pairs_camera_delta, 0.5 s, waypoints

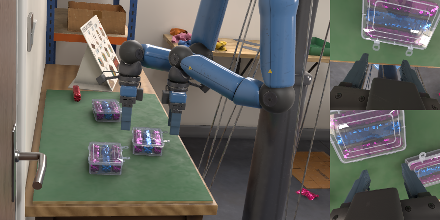R -123 42 1581, -9 98 20, 8 21 -98, 66. L 27 53 1593, -10 94 31, -7 -32 94, 66. Base. Camera 639, 10 -94 -32

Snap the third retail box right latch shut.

R: position x=+2 y=+34 z=+27 | L: position x=-7 y=+26 z=+23 | base forward=+0 left=+0 turn_left=+0.0
